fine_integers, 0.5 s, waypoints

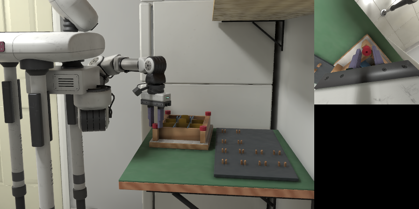R 452 98 969, 0 0 -100, -85 52 0, 32. Base. Camera 654 -1289 1303, -14 97 -18, 99 14 -1
45243,9794,96948,15300,-27408,45,3203,0,0,0

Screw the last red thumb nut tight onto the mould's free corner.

45240,9789,96956,27838,-14572,3,3203,-3,3,1
